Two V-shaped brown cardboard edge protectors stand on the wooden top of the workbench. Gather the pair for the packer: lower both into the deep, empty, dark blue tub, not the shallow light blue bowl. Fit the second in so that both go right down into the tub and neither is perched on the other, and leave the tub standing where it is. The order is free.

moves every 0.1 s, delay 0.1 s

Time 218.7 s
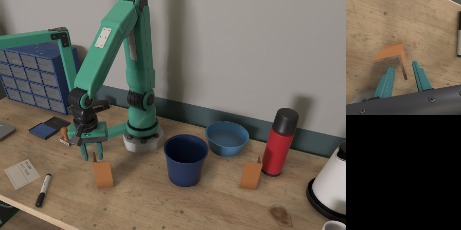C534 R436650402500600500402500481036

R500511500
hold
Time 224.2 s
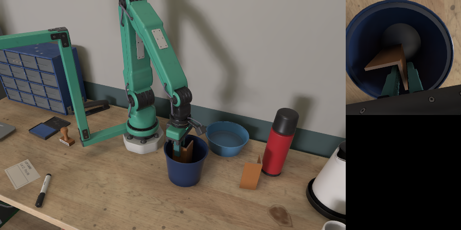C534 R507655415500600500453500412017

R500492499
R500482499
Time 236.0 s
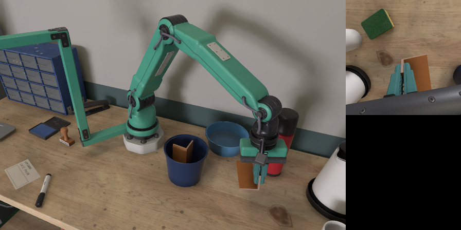C534 R562637368511599489401512511004

R516491499485485490500
R516495499485486490500
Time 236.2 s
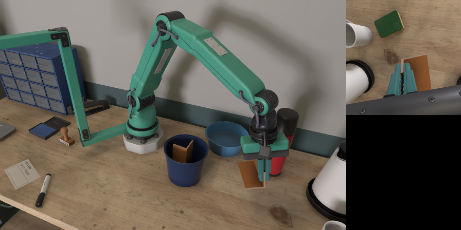C534 R565634367518597482402518500004

R516498499484486490500
R516499499484487490500
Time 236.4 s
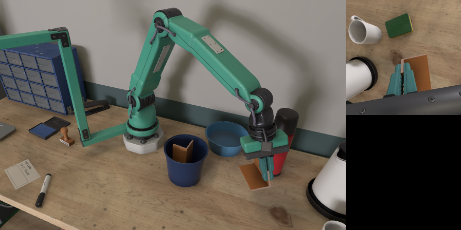C534 R568634367526594475403524490004

R516500499484487491500
R517501499483487491500
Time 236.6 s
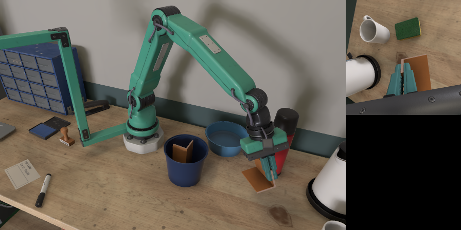C534 R571634367533589469406528480004

R517501499483487492500
R516500500482487492500
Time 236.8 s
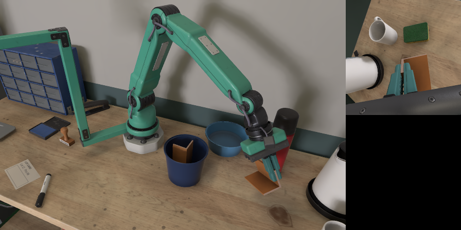C534 R574634367541584463410530469004

R516500500482488492500
R516500500482489492500
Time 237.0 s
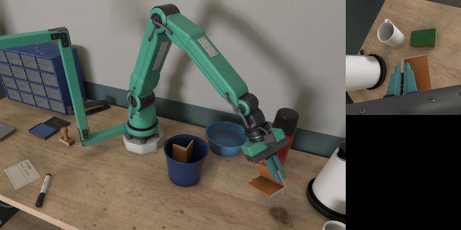C534 R576634367547577458414531459004

R516500500481489492500
R516500500481489493500
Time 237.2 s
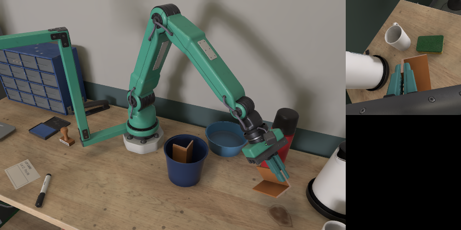C534 R579634367554570453418530450004

R516500500481490493500
R516500500481491493500
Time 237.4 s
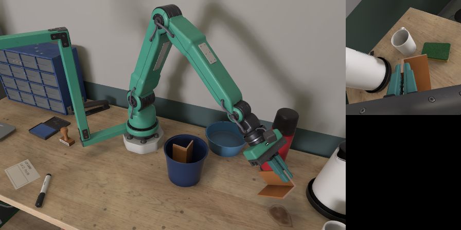C534 R582634366560562449423527442004

R516500501480491492500
R515501501479492492500
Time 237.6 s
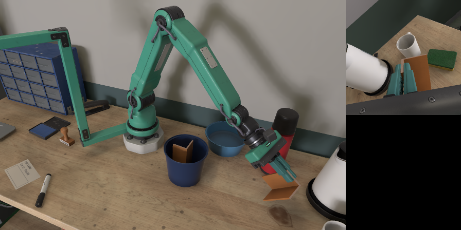C534 R585634366565553446428523435004

R514503501479493492500
R514505500479494492500
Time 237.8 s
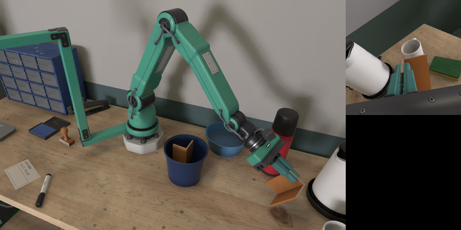C534 R587634367570543443432518429004

R513508501479495492500
R513513501480495491500
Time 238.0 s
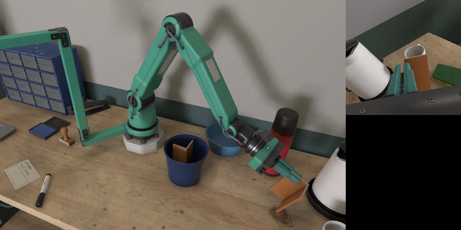C534 R590635367574532441435512425004

R511518501481496491500
R508523501484498491500
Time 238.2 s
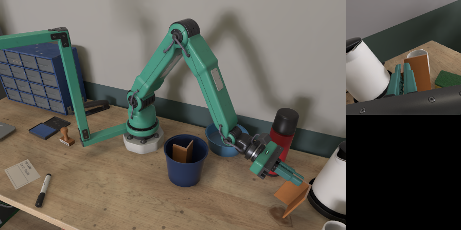C534 R592638367577521440438506422004

R505525501487499491500
R502523501491499492500
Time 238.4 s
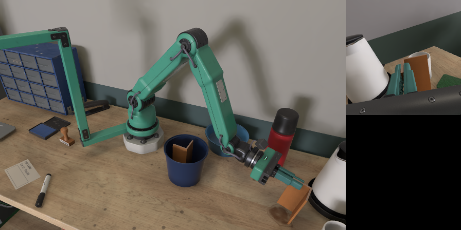C534 R593642367579511440439501421004

R501519500494500494500
R500514500497500496500
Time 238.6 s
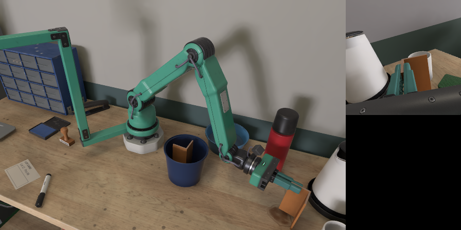C534 R594646367579504439439500421004

R500510500498500497500
R500506500
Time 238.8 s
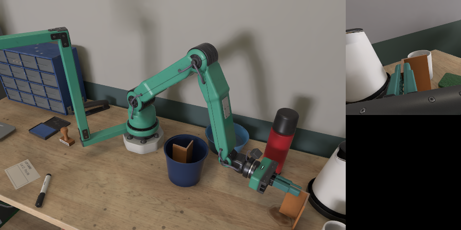C534 R594648367580501439439500420004

hold
hold
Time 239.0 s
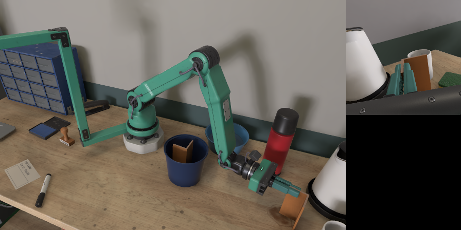C534 R594649367580500439439500420004

hold
R500500500500500500526
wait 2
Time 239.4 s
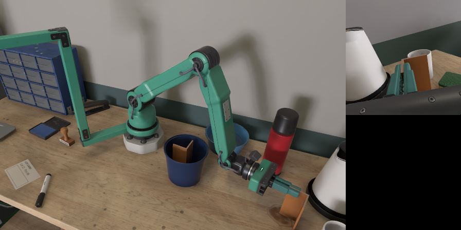C534 R594649367580500439439500420004

hold
hold
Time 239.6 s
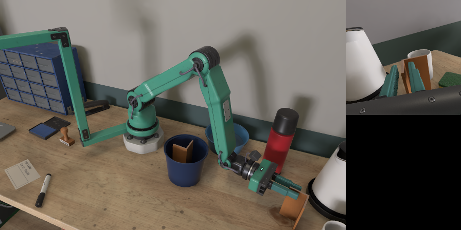C534 R594649367580500439439500420030

hold
R500499500
R500491500
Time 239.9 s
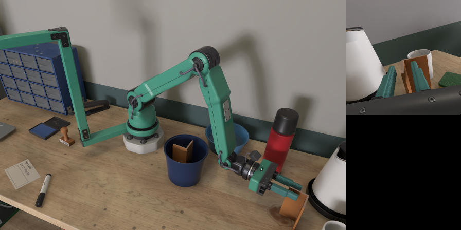C534 R594649367580500439439500420030

R500481500501500501500
R500472500503500504500
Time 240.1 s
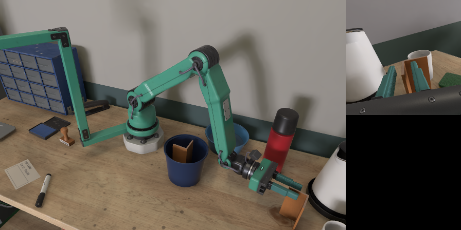C534 R594648367580500439439500420030

R501468499506500509500
R501475499510500513500
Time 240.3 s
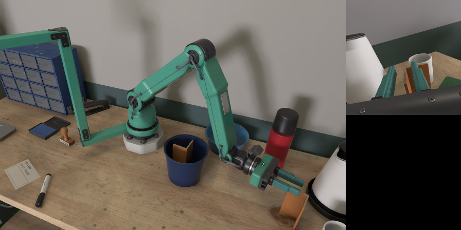C534 R594643367579503439439500420030

R501485499513500516500
R501495499514500518500
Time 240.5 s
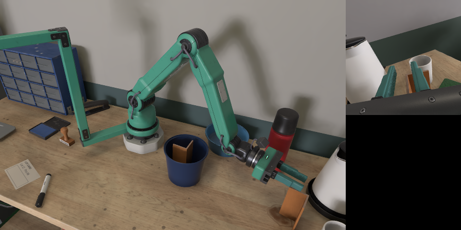C534 R594638367579513440439500420030

R501499499514500519503
R501502500515500519500
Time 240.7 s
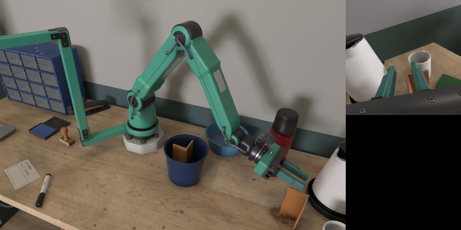C534 R594638367577527442439500421030

R500503500515500519500
R500503500515500519500
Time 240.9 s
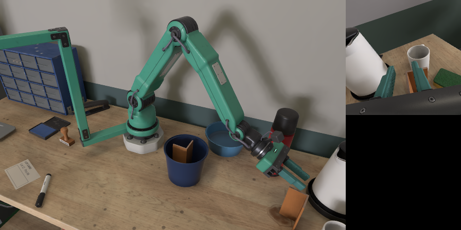C534 R594638366573540444439500421033

R499504500515500519500
R499505501515500519500
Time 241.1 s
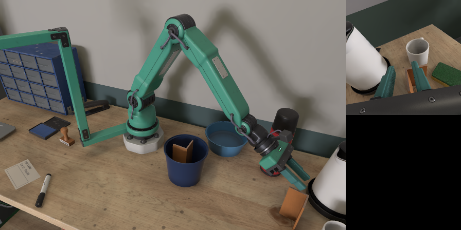C534 R595638366568553449439500421033

R498506501515500519500
R498506502514500519500
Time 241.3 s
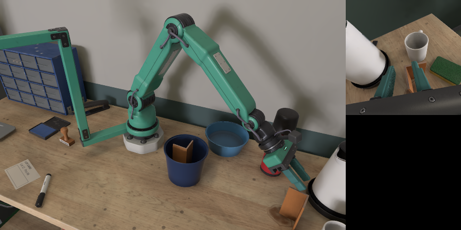C534 R594639367561564454439500421033

R498506502514500519500
R498505502515500519500
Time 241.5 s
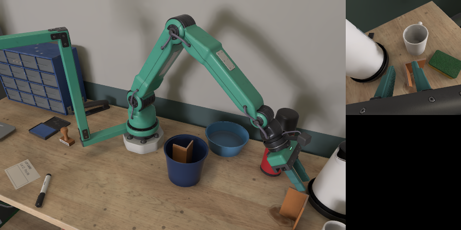C534 R594640367553575460439500421033

R498505501515500519500
R498505502515500519500
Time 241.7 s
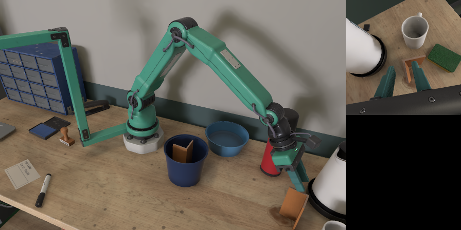C534 R594641367544583467439500421033

R498505502515500519503
R498505502515500519500
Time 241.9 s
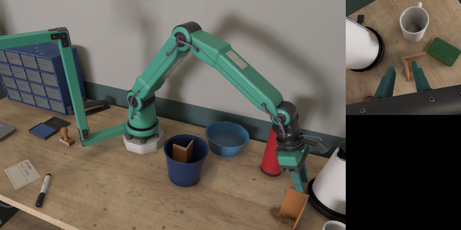C534 R594642367534590474439500421033

R497505502514500519500
R497505502514500518500
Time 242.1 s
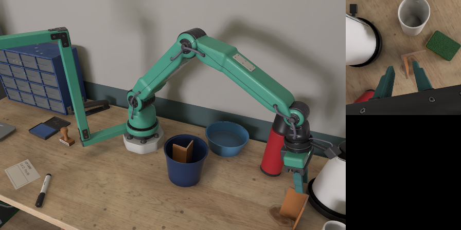C534 R593643368523596482439500421036

R497504502513500518500
R498503502511500515500
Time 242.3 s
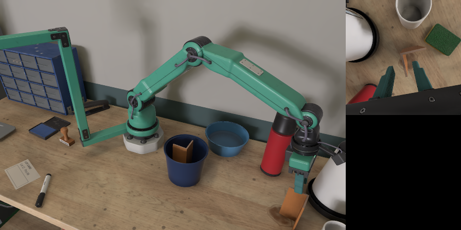C534 R593644368513599490439500421036

R498502502508500511500
R499501501505500506500
